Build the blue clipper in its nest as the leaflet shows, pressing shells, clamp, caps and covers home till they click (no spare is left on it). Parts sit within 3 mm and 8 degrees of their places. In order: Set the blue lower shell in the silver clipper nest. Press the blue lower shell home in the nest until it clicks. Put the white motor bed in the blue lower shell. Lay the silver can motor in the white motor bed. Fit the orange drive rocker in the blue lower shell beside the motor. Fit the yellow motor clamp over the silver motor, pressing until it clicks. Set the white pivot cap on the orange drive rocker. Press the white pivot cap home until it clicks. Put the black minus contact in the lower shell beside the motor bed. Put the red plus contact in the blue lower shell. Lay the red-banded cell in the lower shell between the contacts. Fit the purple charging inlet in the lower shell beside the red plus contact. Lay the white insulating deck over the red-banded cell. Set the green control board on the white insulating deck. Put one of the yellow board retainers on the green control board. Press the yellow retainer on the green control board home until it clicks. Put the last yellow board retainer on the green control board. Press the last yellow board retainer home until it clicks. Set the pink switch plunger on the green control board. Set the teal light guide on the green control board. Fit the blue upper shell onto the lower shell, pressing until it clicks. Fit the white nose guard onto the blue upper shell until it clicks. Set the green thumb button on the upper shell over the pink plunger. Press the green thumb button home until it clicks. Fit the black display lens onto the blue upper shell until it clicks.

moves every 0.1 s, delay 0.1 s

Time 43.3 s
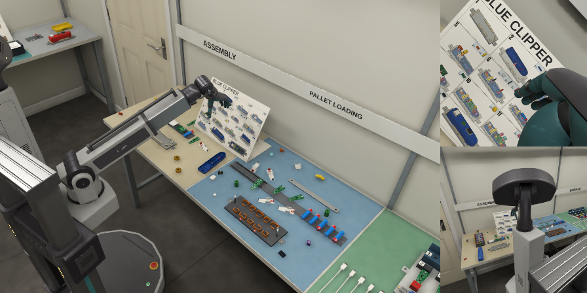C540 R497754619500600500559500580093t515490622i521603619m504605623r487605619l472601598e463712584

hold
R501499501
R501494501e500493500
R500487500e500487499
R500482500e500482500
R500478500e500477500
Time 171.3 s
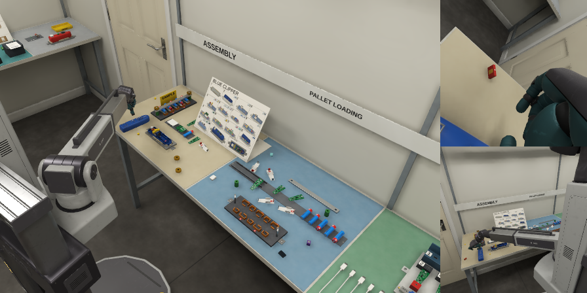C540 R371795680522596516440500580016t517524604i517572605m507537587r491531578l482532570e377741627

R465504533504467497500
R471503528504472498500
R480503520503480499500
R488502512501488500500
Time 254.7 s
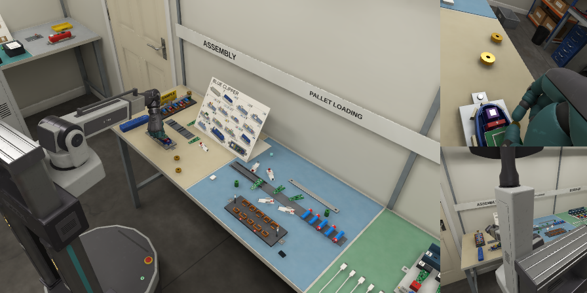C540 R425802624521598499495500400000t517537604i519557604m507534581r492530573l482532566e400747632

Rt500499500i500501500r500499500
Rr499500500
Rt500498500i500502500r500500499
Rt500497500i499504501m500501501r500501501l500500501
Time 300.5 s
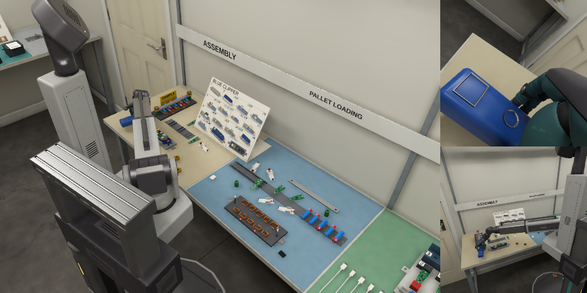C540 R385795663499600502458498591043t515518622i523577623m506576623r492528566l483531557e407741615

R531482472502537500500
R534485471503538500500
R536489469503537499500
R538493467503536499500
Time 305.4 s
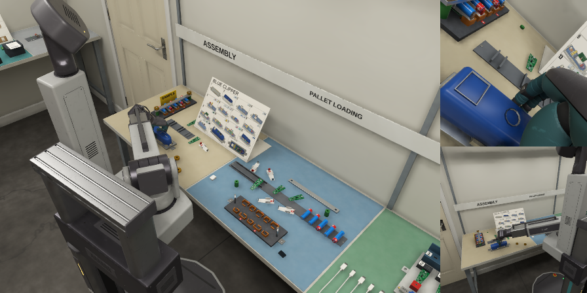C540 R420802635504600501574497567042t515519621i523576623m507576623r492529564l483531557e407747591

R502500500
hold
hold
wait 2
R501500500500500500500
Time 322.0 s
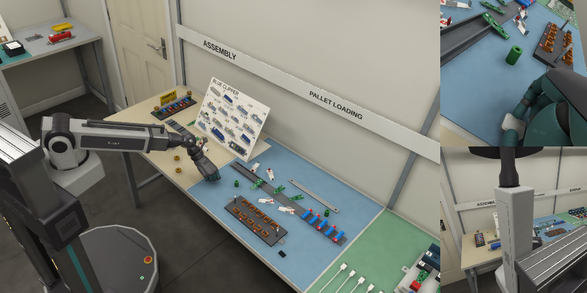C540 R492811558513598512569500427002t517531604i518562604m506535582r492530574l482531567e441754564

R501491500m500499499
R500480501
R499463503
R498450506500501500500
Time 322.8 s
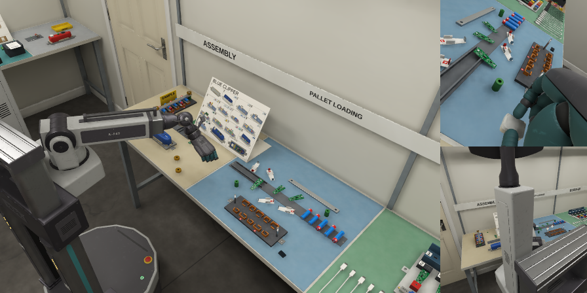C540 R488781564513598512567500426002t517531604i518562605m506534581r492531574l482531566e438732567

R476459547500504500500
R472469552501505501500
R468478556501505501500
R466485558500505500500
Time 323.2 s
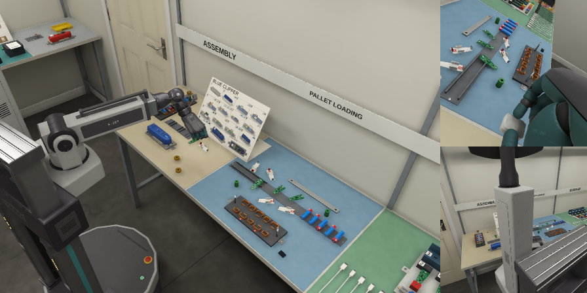C540 R477764583514598511562500421002t517531604i518562605m506534581r492531574l482531566e430717583

R462490556500506500500
R459494554500506501500
R454497550501504501500
R450500546501503501500
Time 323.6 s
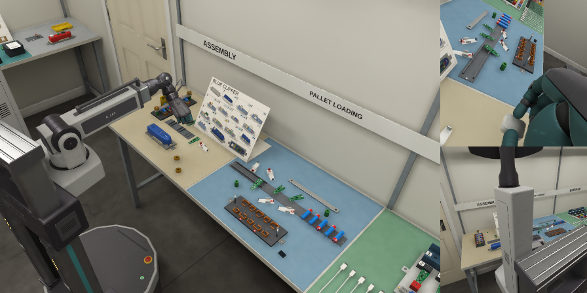C540 R457760608516598509555499416002t517531604i518562605m506534581r492531574l482531566e414713607

R446502542501501501500
R445504541500498501500
R446506541500496501500
R449509543501494501500
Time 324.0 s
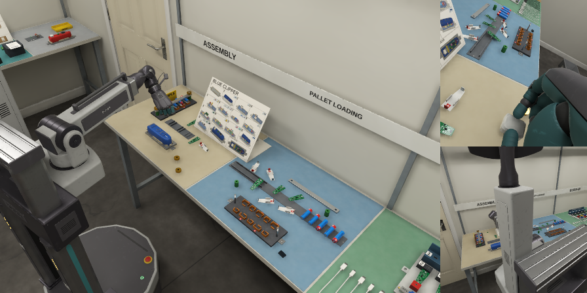C540 R434761624516598510556499417002t517531604i518562605m506534581r492531574l482531566e394714620

R453515544501493501500
R457523543501493501500
R464535538501494501500
R472545530500495501500
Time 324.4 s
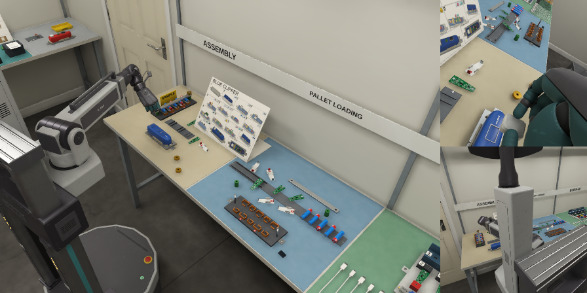C540 R415770641515598512563500423002t517531604i518562605m506534581r492531574l482531566e378721631

R482552521500496501500
R490552513
R496542506501499501500
R499529502
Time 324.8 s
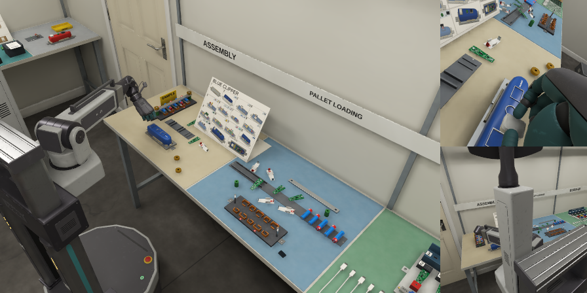C540 R409789647514598512566500425002t517531604i518562605m506534581r492531574l482531566e374735636

R500515500
hold
R501500500
hold
hold
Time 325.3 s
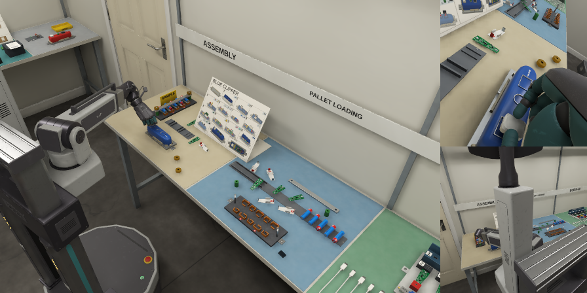C540 R409795647514598513566500425002t517531604i518562605m506534581r492531574l482531566e373741636

hold
hold
R502500499
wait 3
R501501501500500499500
R500504501500502497500
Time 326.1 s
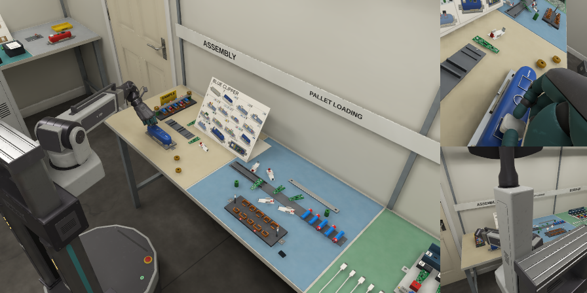C540 R409795647514598513566500425002t517531604i518562605m506534581r492531574l482531566e373741636

R500505501
R501503500
R501503500
R501504500
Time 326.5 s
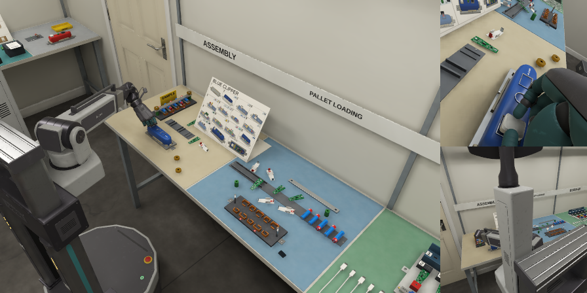C540 R409796647517598512565499424002t517531604i518562605m506534581r492531574l482531566e373743637

R501504500
hold
hold
Rt500503499i501496498
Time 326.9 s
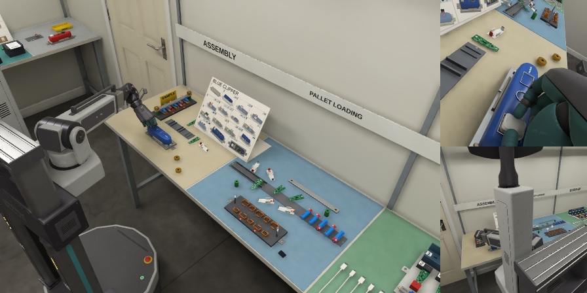C540 R409797647517598513565499424002t517531604i518562604m506534581r492531574l482531566e373744637

Rt500509496i502490495m500500499r500499498l501500499
Rt501516492i503484490m500499497r500499496l501500497
R501503500t502519489i504481487m500499496l501500496
R502506500i504480486m500499496r500499496l501500496
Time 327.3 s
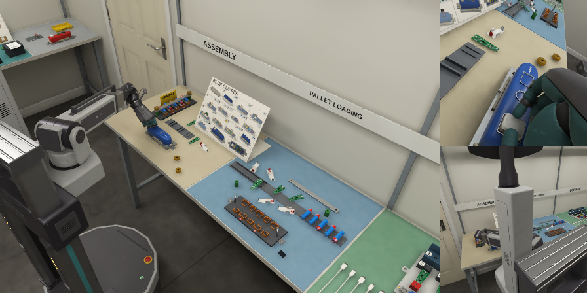C540 R408797647517598513565499424001t518532604i520562605m506534579r492530572l482531564e372744637

R502508500t501520489m500499496r500499496l501500496
R502510500500500500500m500499496r500499496l501500496
R502513500t502520488m500499496r500499496
R502501501t502520489m500499496r500500496l501500498
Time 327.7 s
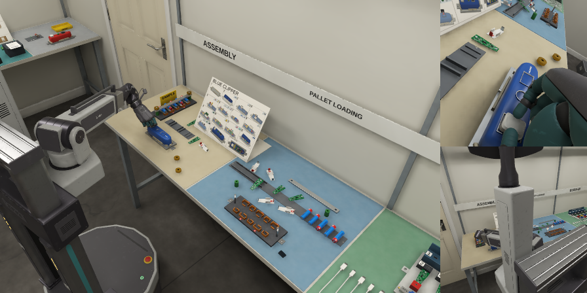C540 R409798647517598513565498424000t518532604i518562604m507533575r492529567l483531559e372745637

R502499501
Rt502520488m500500497r500500497
hold
hold
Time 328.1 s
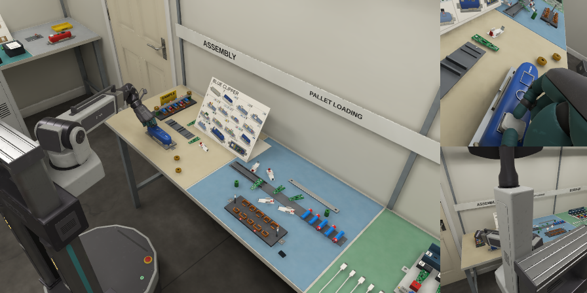C540 R408798647517598513565499424000t518532605i518562605m507532570r492528564l483531557e372744637

hold
Rt502520489i504481487
Rt501510495i502490494r500500499
Rt500499500i500500499r500500501
Ri500501500r499500500
Ri500501500r500500499
Rt500498500i499502501r500500499
Rt500498500i499502501
Rt500494501i499507501m500500502r500500501l500500501
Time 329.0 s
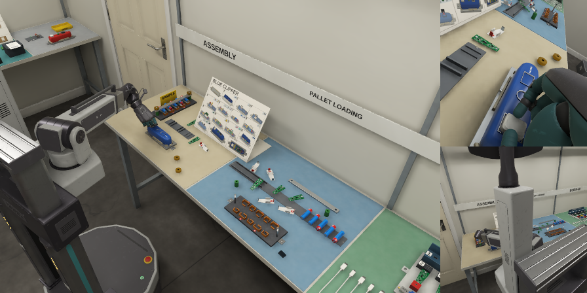C540 R409798647517598513565499424002t518530605i518563605m507532570r492528565l483531557e373744637

Rt500496500i499508501m500502508r500500504l500500506
Ri499506500m500501511r499502509l500500505
Ri500501500m500502511r499501506l499501509
Rm500503508r499501505l500500504
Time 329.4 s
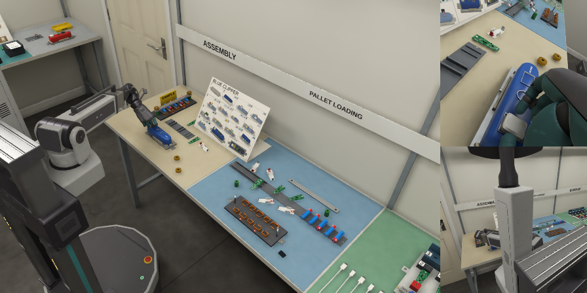C540 R409798647517598513565499424011t518526605i517571606m507533579r492529571l483531562e373744637

Rt499500499m500501503r500501503l500501504
Rm500501503r500501503l500501502
Rm500501503r500501503l500501502
Ri500499500r500501503l500501505
R501496500
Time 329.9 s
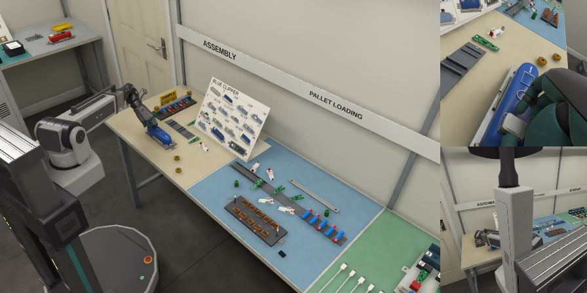C540 R409798647517598513565499424012t517526604i517570606m507535586r492530576l482532567e373744637

R502490500t501505498i501494497m500500499r500500499l500500502
R509487506500496500500t500501500i500498499m499501501r499500500l500500501
R519488514500490500500t501503499i501496498m499500500r500500499
R530493522500484500500t501508498i502492497m500499497r500499496l501500497
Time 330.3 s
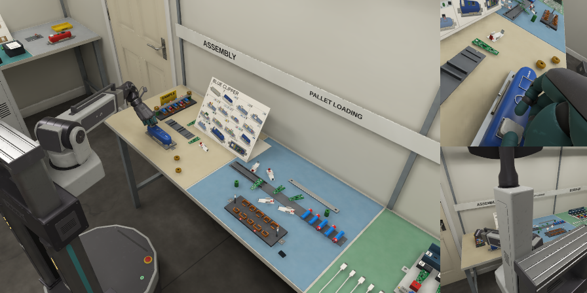C540 R411794649516598513568499427008t517528603i518566604m506536586r491531578l482532570e375740638

R541497530500478501500t500499501i500500501m500500501r500501500l500500501
R548500536500474500500t500498502i499503502
R550503538500473500500t500496502m500501502r500501502l500500502
R550505538500473500500
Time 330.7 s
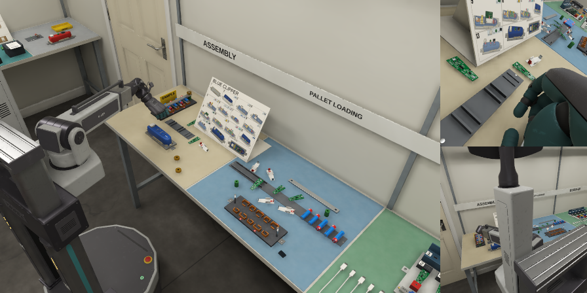C540 R427793663510598517588499452007t518529604i518565605m506536587r491532578l482532570e389740643

R551505539501473500500
R551505540501473500500
R550504541500474500500
R550504541500473500500
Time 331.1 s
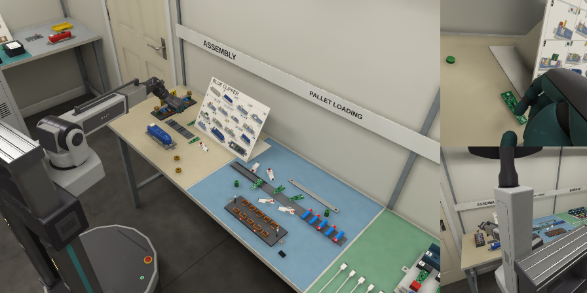C540 R447795680502598518599500489008t518529604i518567605m506536587r492532579l482532570e409742650

R550504541501473500500
R548504538501474499500
R545505535501476499500
R536506528501481499500
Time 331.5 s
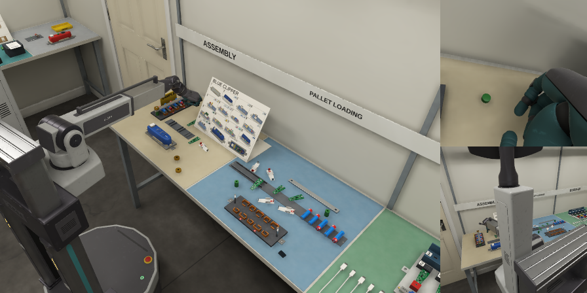C540 R464796695496598517597500522008t518529604i518567605m506536587r492532579l482532570e426743657

R525506519501487500500
R514505510500492500500
hold
hold
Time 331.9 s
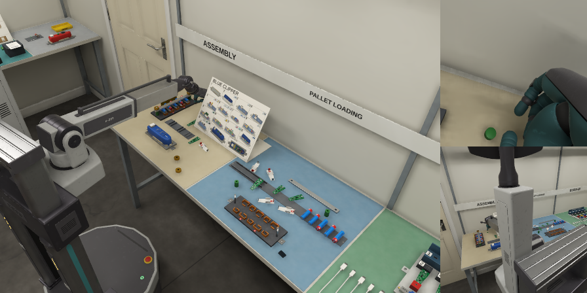C540 R475799704493599515591500542008t518529604i518567605m506536587r492532579l482532570e440745662

hold
hold
R500506501
R499514503
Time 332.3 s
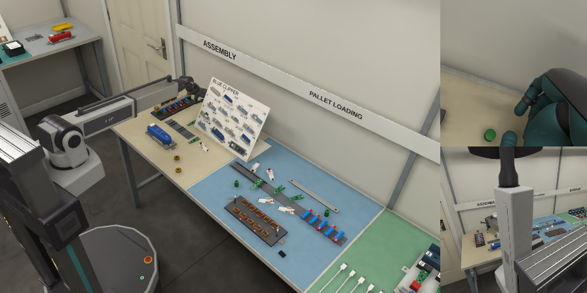C540 R475799704493598516590500543008t518529604i518567605m506536587r492532579l482532570e440746662

R498522506
R497525508
R498522506
R499517502t499502500i500498500
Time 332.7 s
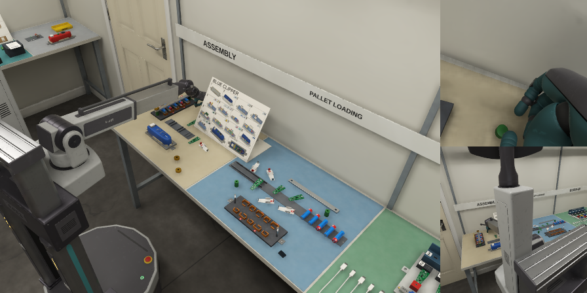C540 R474808707493598516590500543008t518529604i518567605m506536587r492532579l482532570e439755665

R500509500t500502499i500498499m500500499r500499498l501500499
Rt500501500i500499500m500500501r500499499l500500501
Rt500501500i500499500m500500501
Rt500501500i500498500m500499499r500500498l500500499
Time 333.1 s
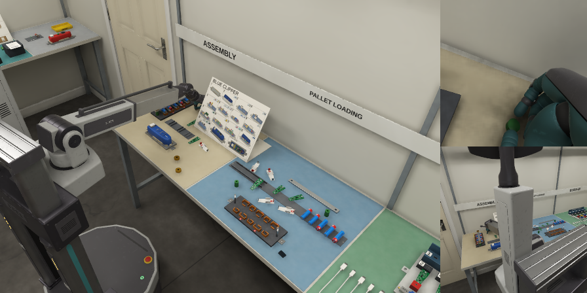C540 R474812707493598516590500543004t518531604i518564605m506536586r491531577l482532569e439757665

Ri500499500m500500499r499500500l500501500
hold
Rt500501499i500498499m500500499r500500499l501500500
Rt500501500m500500501r501500500l501500501
Rt500504500i501495499
Rt500504501
Ri501496499r499500500
Ri500498500
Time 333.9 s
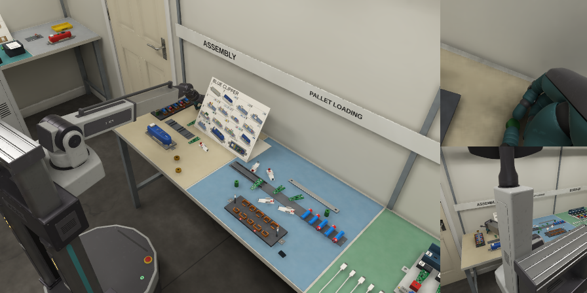C540 R474811707493598516590500543000t518535604i519560604m506536587r492531578l482532570e439757665

Rt500499499m500500499r500500498l500500499
Rm500499497r500499497l501500498
Rt500501498i500498499r500499496l501500497
Rt500502499m500499497r500499496
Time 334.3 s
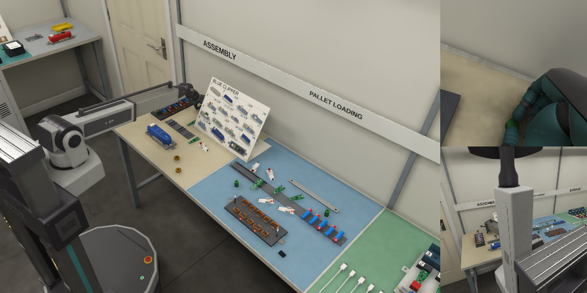C540 R474811707493598516590500543000t517534604i519558604m507535584r491531576l482532568e439757665

Rm500499497l501500498
hold
R501499500
R501493500
R499485499
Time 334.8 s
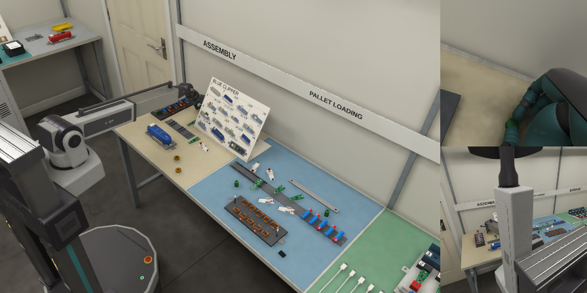C540 R474811707493598516590500543000t518535604i519559604m507534582r492530574l482532566e439757665

R491477495
R481473490
R467472482500499500500
R456472475
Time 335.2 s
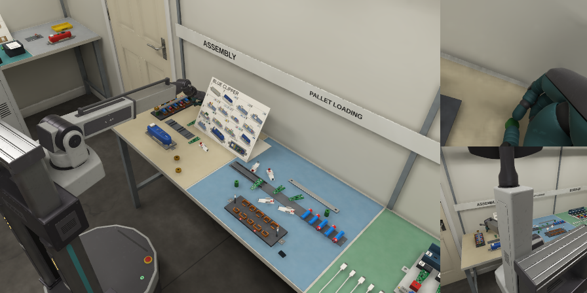C540 R468801704493598516590500543000t518535604i519559604m507534582r492530574l482532566e431747660

R450474470
R448478469500499501500
R446482469
R445485471
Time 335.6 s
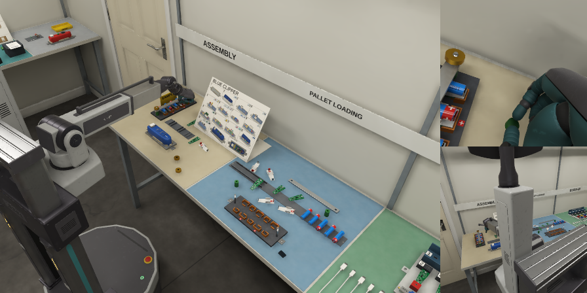C540 R447791691493598516590499544000t518535604i519559604m507534582r492530574l482532566e411738645

R447490476
R452494482499501501500
R465498488
R478500493
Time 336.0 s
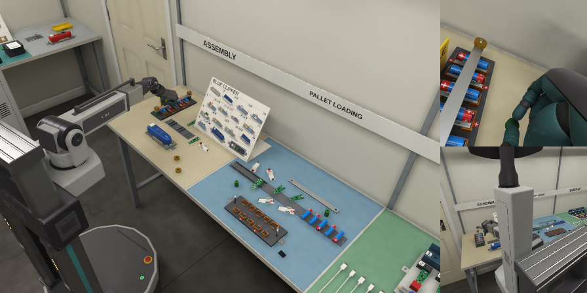C540 R426787681493598516590500543000t518535604i519559604m507534582r492530574l482532566e394735636

R490501497500500500500
hold
hold
hold
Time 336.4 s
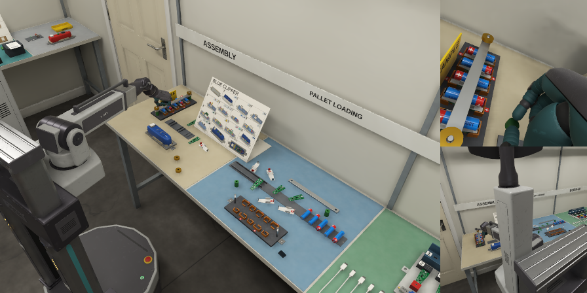C540 R422787680493598516590499543000t518535604i519559604m507534582r492530574l482532566e391735634

B499498500
B495491500
R501500499 B490480500
B485470500
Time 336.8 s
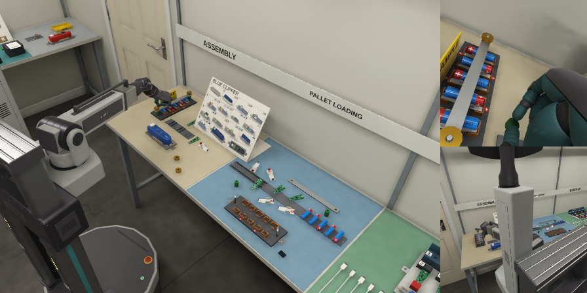C540 R423787678493599516590500543000t518535604i519559604m507534582r492530574l482532566e393735631

B481462499
B477455499
B474450499
B473448499
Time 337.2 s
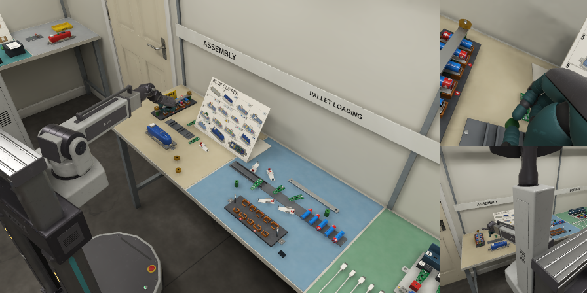C540 R432787660493598516590500543000t518535604i519559604m507534582r492530574l482532566e403735612

B473447499
B473449500
B475453500
B479458499
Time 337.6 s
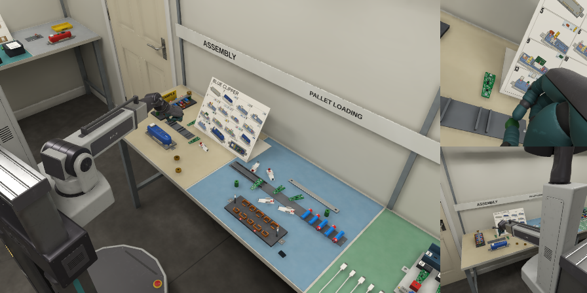C540 R443787637493598516590500543000t518535604i519559604m507534582r492530574l482532566e413735590

B483466499
B487475500
B492485500
hold
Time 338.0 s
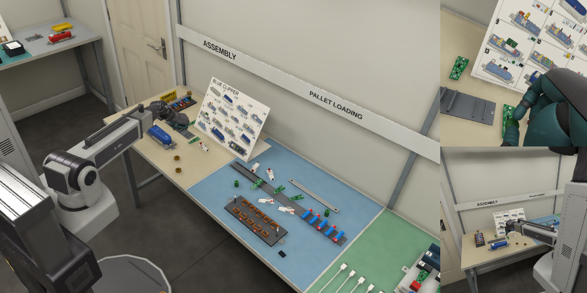C540 R450787624493598516590500543000t518535604i519559604m507534582r492530574l482532566e419735579

hold
hold
hold
hold
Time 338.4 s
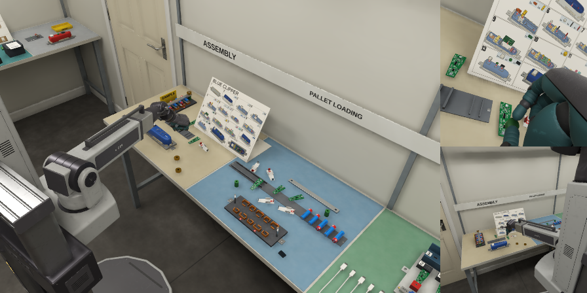C540 R450787624493598516590499543000t518535604i519559604m507534582r492530574l482532566e419735579

hold
hold
R494500503500498500500
R486500507500496500500
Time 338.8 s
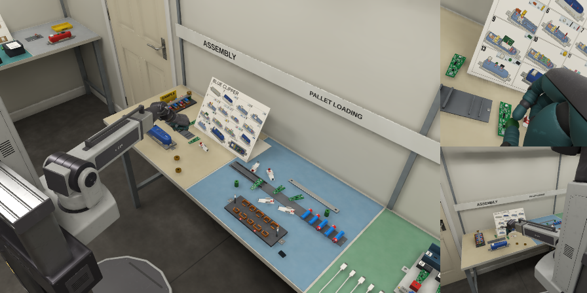C540 R450787624493598516590499543000t518535604i519559604m507534582r492530574l482532566e419735579

R473501512500494501500
R462504517500492501500
R452506521501489501500
R449508523501487501500
